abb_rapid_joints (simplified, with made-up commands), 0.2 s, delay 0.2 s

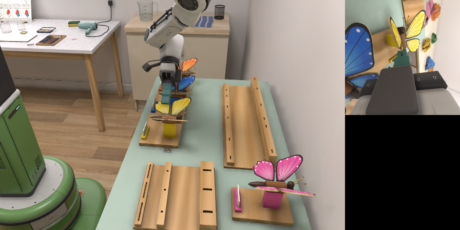R joints 26 86 -145 133 73 -98 124, 584 -69 125, -8 -76 -64, -8 -64 77, 2. Torso joints 606. Base. Camera 630 -910 638, -2 83 -56, 100 2 -2
MoveAbsJ [26.4,86.3,-145.5,133.3,72.8,-97.6,123.5], v10, fine, tool0;
g_MoveTo 1.7;
Set_torso [605.6];
Set_base [0.0,0.0,0.0];

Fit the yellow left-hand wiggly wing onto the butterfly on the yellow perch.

MoveAbsJ [24.6,84.8,-145.6,130.7,75.3,-99.2,123.4], v60, fine, tool0;
g_MoveTo 0.0;
